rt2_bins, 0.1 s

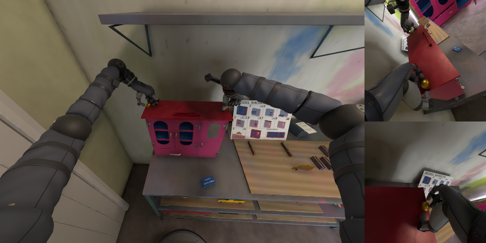R 652 -216 1188, -1 0 -100, 78 -63 -1, 23, tips 16 20 107, 17 73 108, 6 43 74, -10 40 66, -22 39 60. L 664 194 1187, -1 0 -100, -5 100 0, 22, tips 17 -21 107, 17 -73 108, 6 -43 74, -10 -40 66, -21 -39 59. Base. Camera 135 2 1571, 73 2 -68, 3 -100 0

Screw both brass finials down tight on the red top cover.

0 128 127 128 129 128 157 194 128 128 128 128 128 128 128 128 128 128 128 128 128 128 128 128 128 128 129 128 157 196 128 128 128 128 128 128 128 128 128 128 128 128 128 128 128 128 128 128
